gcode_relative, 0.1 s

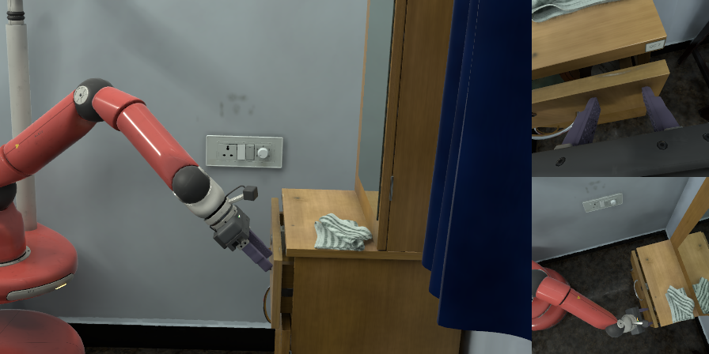R 746 263 94, 49 50 -71, 71 -71 -1, 56. Camera 1809 -839 737, -67 69 -29, 71 70 3

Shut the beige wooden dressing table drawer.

G91 G1 X2.6 Y2.3 Z0.3 A0.0 B0.0 C0.0 S56.3
